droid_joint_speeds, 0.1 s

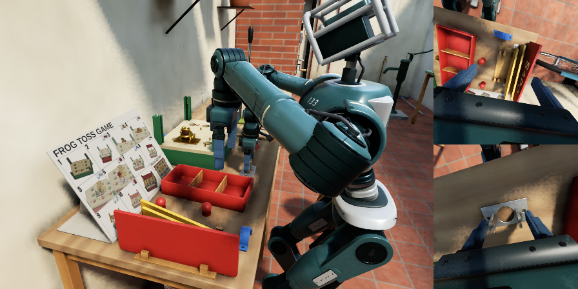R joints 100 35 -114 128 -95 70 -87, 323 -108 41, 0 0 -100, 1 100 0, 76. L joints 143 73 -112 122 -62 107 -130, 319 314 280, 0 1 -100, 0 100 1, 110. Torso joints 337. Base. Camera 179 888 563, 25 -88 -40, -96 -28 1

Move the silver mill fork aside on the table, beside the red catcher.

[-0.02, -0.04, 0.00, -0.02, -0.02, -0.01, 0.02, 0.31, 0.00, 0.01, 0.00, 0.00, 0.00, 0.00, -0.01, 0.00, 0.000, 0.000, 0.000, 0.00]
